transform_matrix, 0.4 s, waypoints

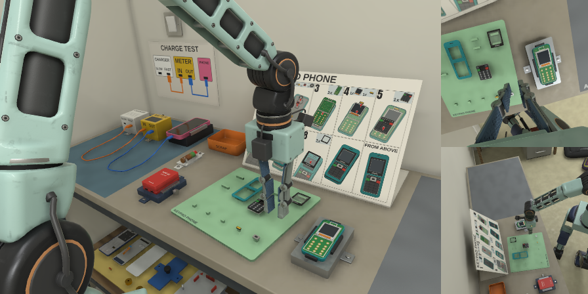R 247 -376 83, 0 0 -100, -84 -54 0, 21. Camera -275 -157 493, 88 -19 -43, -26 -96 -9
matrix: 0.545 -0.839 -0.001 0.247 -0.839 -0.545 -0.003 -0.376 0.002 0.002 -1.000 0.083; gripper: 0.021

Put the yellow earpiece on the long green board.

matrix: 0.518 -0.856 0.001 0.284 -0.856 -0.518 0.006 -0.316 -0.005 -0.004 -1.000 0.063
